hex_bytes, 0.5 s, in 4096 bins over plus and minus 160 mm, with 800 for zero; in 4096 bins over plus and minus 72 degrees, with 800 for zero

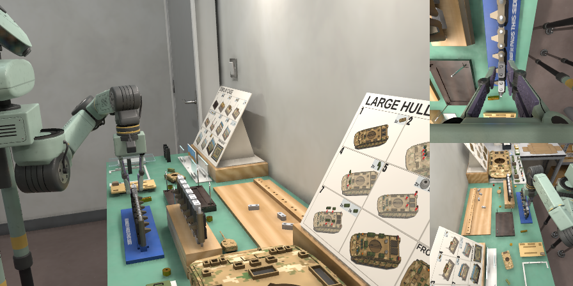R -249 357 1102, 0 100 0, -97 0 -25, 22. Base. Camera 1275, -1 22 98, 100 6 0

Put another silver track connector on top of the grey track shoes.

92B4E24DF8018047F1D18800800800
